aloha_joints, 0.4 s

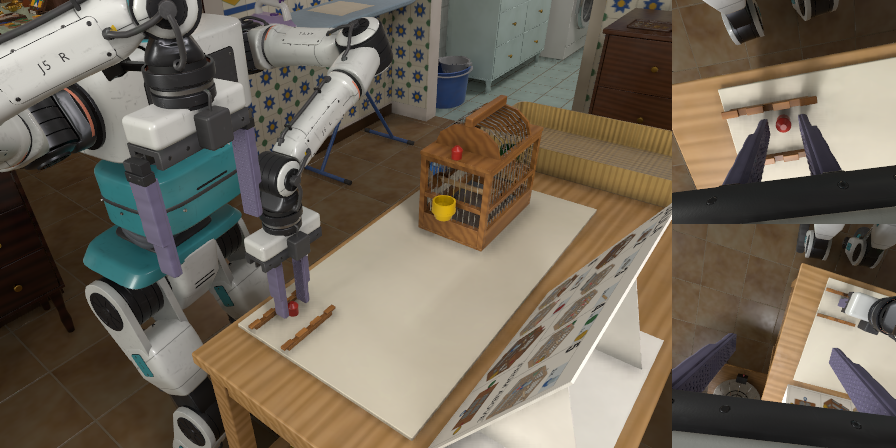R joints 121 51 -92 99 114 -108 52, 420 -259 319, 0 0 -100, 0 100 0, 128. L joints 99 -3 -112 94 98 -67 84, 359 -68 34, 0 1 -100, 16 99 0, 40. Torso joints 345. Base. Camera 838 -611 670, -47 69 -55, 84 54 -5
[1.723, -0.048, -1.963, 1.640, 1.710, -1.171, 1.463, 0.31, 2.117, 0.892, -1.612, 1.735, 1.984, -1.886, 0.903, 1.00, 0.345, 0.000, 0.000, 0.000]

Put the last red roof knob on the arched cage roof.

[1.707, -0.052, -1.975, 1.633, 1.695, -1.160, 1.465, 0.00, 2.117, 0.892, -1.612, 1.735, 1.984, -1.886, 0.903, 1.00, 0.345, 0.000, 0.000, 0.000]
